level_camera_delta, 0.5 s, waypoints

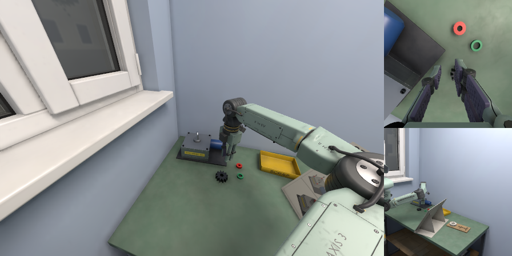R 165 438 478, 0 100 0, 48 0 -88, 26. Base. Camera 534, 0 51 86, 100 0 0

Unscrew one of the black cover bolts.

R420474555501603500500 B500500500
